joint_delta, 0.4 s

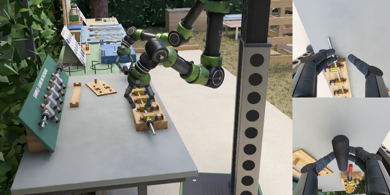R joints 30 27 68 41 -79 139, 604 -405 886, -9 33 -94, -96 -27 0, 27, tips 0 -21 144, 12 23 146, -12 23 146. L joints 46 -2 126 28 -94 143, 382 460 986, 0 0 -100, 100 0 0, 32, tips 0 25 145, 12 -24 147, -12 -24 147. Torso joints 680. Base. Camera 174 1783 1514, 13 -93 -35, -99 -13 -3

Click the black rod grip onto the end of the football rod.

R510485513509488490485t500517493i500483494m500482494 L500500500500500500499t500500500i500500500m500500500 B500500500
